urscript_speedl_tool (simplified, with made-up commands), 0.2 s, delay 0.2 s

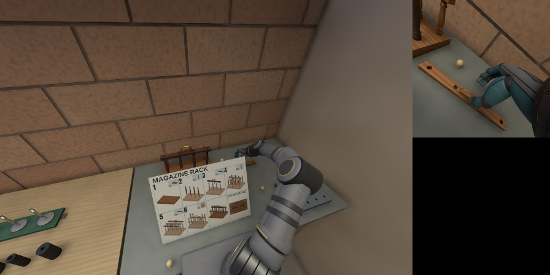R 207 651 608, -16 99 -5, -29 0 96, 37, tips 12 15 104, 20 64 105, 6 64 106. Base. Camera 720, 0 61 79, 100 0 0

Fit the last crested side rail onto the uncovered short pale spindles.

speedl(in_tool([-0.001, -0.001, 0.002, 0.00, 0.00, 0.00]), a=5)
rq_move(139)
set_thumb([0.000, 0.000, 0.000])
set_index([0.000, 0.000, 0.000])
set_middle([0.000, 0.000, 0.000])
set_base([0.000, 0.000, 0.00])
